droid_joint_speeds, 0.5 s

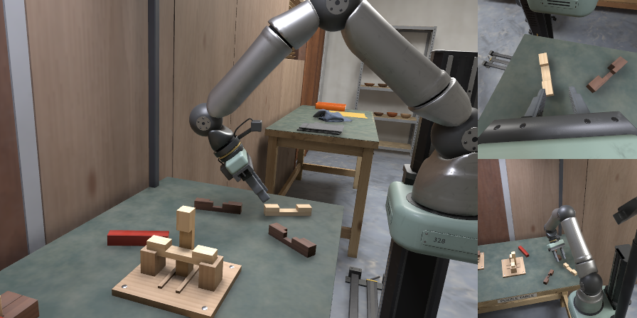R joints 78 45 -2 96 -4 79 -7, 94 -408 917, -21 61 -76, 94 33 0, 44. Torso joints 550. Base. Camera 920 -218 1227, -92 -29 -26, -31 95 6

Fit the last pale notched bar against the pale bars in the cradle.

[0.01, 0.09, -0.02, -0.02, -0.13, 0.04, -0.13, 0.60, 0.000, 0.000, 0.000, 0.000]
